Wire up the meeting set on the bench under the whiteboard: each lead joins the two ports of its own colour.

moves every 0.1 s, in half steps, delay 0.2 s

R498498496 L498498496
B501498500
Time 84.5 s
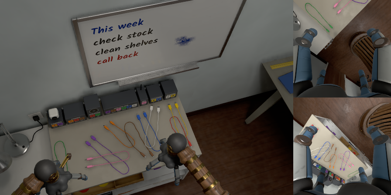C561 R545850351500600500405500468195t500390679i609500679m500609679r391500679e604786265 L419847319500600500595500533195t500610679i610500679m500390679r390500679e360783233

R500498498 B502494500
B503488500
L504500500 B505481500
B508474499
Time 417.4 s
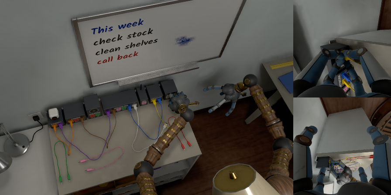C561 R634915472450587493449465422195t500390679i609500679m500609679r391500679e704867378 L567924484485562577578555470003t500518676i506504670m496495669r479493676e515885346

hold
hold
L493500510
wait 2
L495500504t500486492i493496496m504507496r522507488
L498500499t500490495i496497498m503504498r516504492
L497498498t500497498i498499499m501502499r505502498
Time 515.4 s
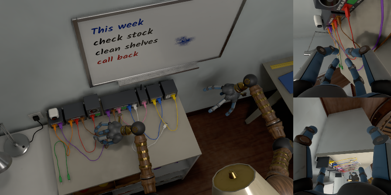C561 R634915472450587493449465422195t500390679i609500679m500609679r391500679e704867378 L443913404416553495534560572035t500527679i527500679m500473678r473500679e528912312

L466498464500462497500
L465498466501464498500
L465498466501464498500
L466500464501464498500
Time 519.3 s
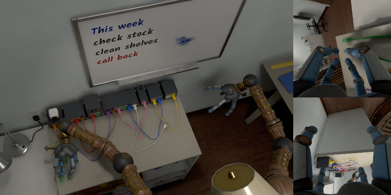C561 R634915472450587493449465422195t500390679i609500679m500609679r391500679e704867378 L404928350502562421428556542035t500527679i527500679m500473678r473500679e490870350

L501518491
hold
L500504497t500498500i497500500m500502500r501501500
L500506497t500496501i495500500m500508501r503501501
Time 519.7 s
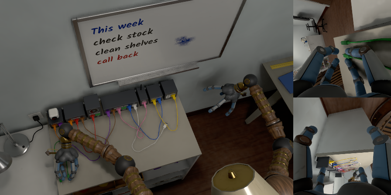C561 R634915472450587493449465422195t500390679i609500679m500609679r391500679e704867378 L404931348502562421428556542034t500526678i527500679m500473678r474499678e490872349

Lm500506501
L501504496t500496501i495500500m500505500r503502501
L501504496t500496500i495500500m500505499r504502500
L501504496t500499499i498500499m500504498r502502499
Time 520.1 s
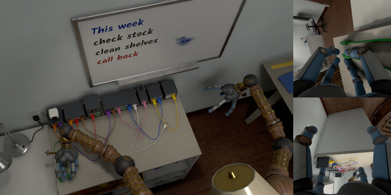C561 R634915472450587493449465422195t500390679i609500679m500609679r391500679e704867378 L404932348502562421428556542023t500521679i522500679m500479680r478498679e490872349

L501504496t500496498i493500496m500509496r507502496
Lt500493496i489500493m500512493r512503493
Lt500492495i489500493m500512493r512503493
L500494497t500494497i494500497m500507497r510504496
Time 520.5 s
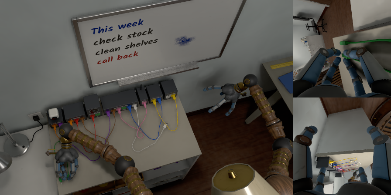C561 R634915472450587493449465422195t500390679i609500679m500609679r391500679e704867378 L404932348502562421428556542011t500518678i515500676m500487676r481497677e490872349

L501486498t500498499i501499501m500499501r504506498e497488508
L501478498t500499500i503499502m501497502r502507499
L501474498
L500474497
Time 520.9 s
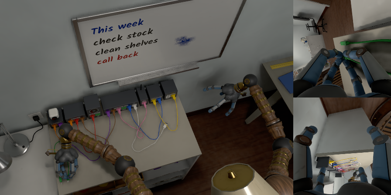C561 R634915472450587493449465422195t500390679i609500679m500609679r391500679e704867378 L404930348502562421428556542009t500518678i513501675m499489675r481496677e491871350

L500476497e502484511
L500482497e501482513
Le499486509
hold
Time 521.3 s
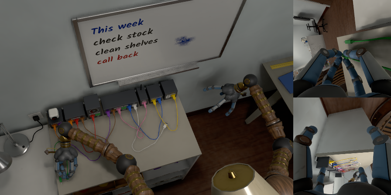C561 R634915472450587493449465422195t500390679i609500679m500609679r391500679e704867378 L404926348502562421428556542011t500519678i514500675m500488675r480498678e493870352

L500498497
hold
hold
L501476498500508500500t500496498i499500500m500502500r506504498
L504448501500516500500t500492496i494500497m500506497r511504495
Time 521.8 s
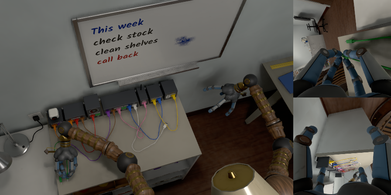C561 R634915472450587493449465422195t500390679i609500679m500609679r391500679e704867378 L404925348502562421428556542011t500519678i514500675m500488675r480498678e493869353

L507430505500522500500i493500496m500507496r512504494e553498518
L508422506500528500500t500491495i492499495m500508495r513505493e564488527
L509416509499532502500t500490494i491499495m501509494r515507491e569492524
L509414509497534500500t500488493i489498493m501511493r518507489e564504513
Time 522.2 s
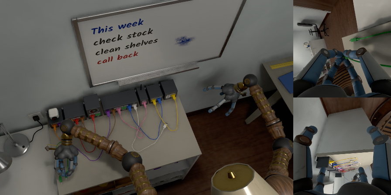C561 R634915472450587493449465422195t500390679i609500679m500609679r391500679e704867378 L405911349489562423436555554006t500517677i511502673m499492673r482496677e506869357

L509416509497536500500t500486492i487498492m502513491r521507487e560510505
L510420510497536500500t500484491i485497490m502515490r524507485e557508503
L510422510494536501500t500483489i483497488m502517487r526508482e552508499
L509422509493536503500e547508499
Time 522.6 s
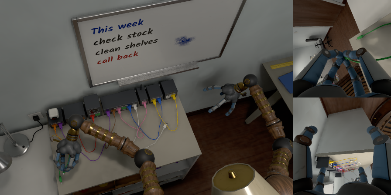C561 R634915472450586493449464422195t500390679i609500679m500609679r391500679e704867378 L406892352468562428453555569002t500516677i509503672m498494672r482496677e521871358

L507424507493534503500
L507424507492534504500m502516489
L508424506494534505500e529522486
L508424506493534507500t500486491i486496491m502513491r524509485e528520485
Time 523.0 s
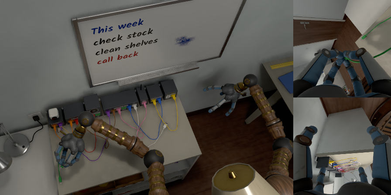C561 R634915472450586493449464422195t500390679i609500679m500609679r391500679e704867378 L408874355448558437472558577001t500516676i508504672m498495671r483496677e531873357

L505424503491534509500t500488493i489496493m502510493r521510487
L503424502491534509500t500489493i491496494m502509494r519510488
L502424497491534509500i490496494r520510488
L501422496493534510500t500486492i487496492m502512492r523510486
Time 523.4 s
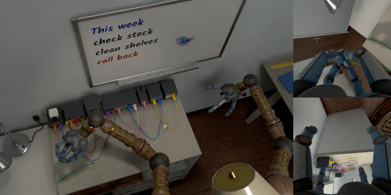C561 R634915472450586493449465422195t500390679i609500679m500609679r391500679e704867378 L409857357430551451490561578002t500516677i509504672m498495672r482496677e538877355

L501422496495534511500t500484490i484496489m502515489r525510483e521500498
L502420494496534512500t500483490m502516489r527510482
L502418494496534512500i483496489
L500416493496534512500
